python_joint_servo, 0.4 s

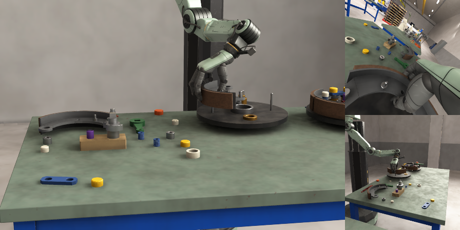R joints -96 38 57 -41 -105 101, 164 612 921, 8 0 -100, 97 -22 8, 46, tips 20 25 148, 31 90 150, 8 90 150, -14 52 67. Torso joints 734. Base. Camera 1012 2274 1349, -38 -89 -26, -92 39 0
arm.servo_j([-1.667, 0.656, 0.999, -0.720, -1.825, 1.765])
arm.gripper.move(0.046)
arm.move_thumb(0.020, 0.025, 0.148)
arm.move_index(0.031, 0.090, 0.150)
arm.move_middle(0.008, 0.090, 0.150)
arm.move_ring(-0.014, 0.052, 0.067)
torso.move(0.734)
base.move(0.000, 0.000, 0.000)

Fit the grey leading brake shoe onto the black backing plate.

arm.servo_j([-1.666, 0.653, 0.992, -0.711, -1.814, 1.774])
arm.gripper.move(0.030)
arm.move_thumb(0.022, 0.052, 0.141)
arm.move_index(0.030, 0.077, 0.148)
arm.move_middle(0.007, 0.075, 0.145)
